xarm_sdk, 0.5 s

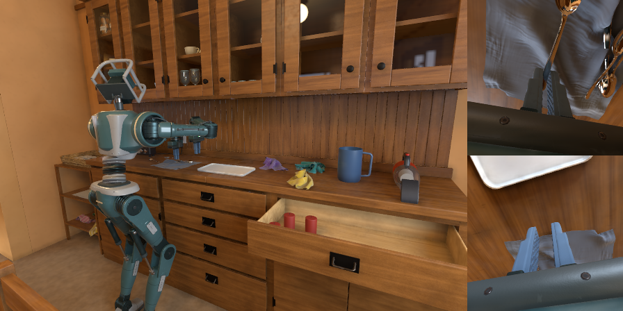R 486 -117 290, 0 0 -100, -100 -4 0, 18. L 438 38 245, 0 0 -100, 100 9 0, 8. Base. Camera -770 -1289 599, 80 56 -20, 57 -82 -3
right.set_servo_cartesian([486.2, -116.7, 290.1, -179.9, 0.2, -87.5])
right.set_gripper_position(139)
left.set_servo_cartesian([437.9, 38.2, 244.9, 179.9, 0.2, 95.2])
left.set_gripper_position(61)
base.move(0.0, 0.0, 0.0)

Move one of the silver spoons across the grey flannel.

left.set_servo_cartesian([428.6, 35.0, 227.0, 179.8, 0.1, 85.7])
left.set_gripper_position(44)
base.move(-0.1, -0.2, 0.0)
